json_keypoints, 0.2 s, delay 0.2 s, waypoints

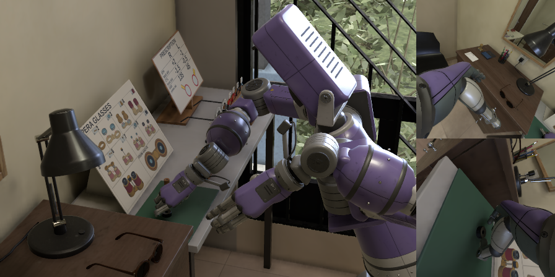R 550 -111 20, 46 -33 -82, 57 82 0, 25, tips 17 19 106, 16 74 107, 6 43 74, -10 41 66. L 296 363 382, 48 -57 -67, -62 -76 20, 96, tips 15 12 123, 21 -106 124, 4 -106 125, -13 -107 122. Base. Camera 162 1536 1169, 14 -87 -48, -99 -14 -2
{"right": {"points": [494.3, -71.5, 119.2, 536.9, -129.1, 20.4, 562.5, -92.6, 20.2], "thumb": [16.9, 19.4, 106.0], "index": [16.3, 74.5, 107.3], "middle": [6.4, 43.5, 73.9], "ring": [-9.7, 40.6, 66.3]}, "left": {"points": [238.9, 431.6, 462.5, 260.2, 319.2, 394.1, 332.2, 407.0, 370.6], "thumb": [15.0, 12.0, 123.1], "index": [21.1, -105.6, 124.2], "middle": [4.0, -106.2, 125.3], "ring": [-12.6, -106.9, 121.5]}, "base": [0.0, 0.0, 0.000]}

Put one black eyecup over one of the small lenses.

{"right": {"points": [494.9, -71.2, 106.9, 537.3, -129.2, 8.2, 563.5, -92.3, 8.1], "thumb": [16.5, 18.8, 106.8], "index": [16.1, 74.0, 107.2], "middle": [6.4, 43.5, 73.7]}, "left": {"points": [238.2, 431.6, 463.4, 259.5, 319.2, 395.0, 331.5, 407.0, 371.4]}}
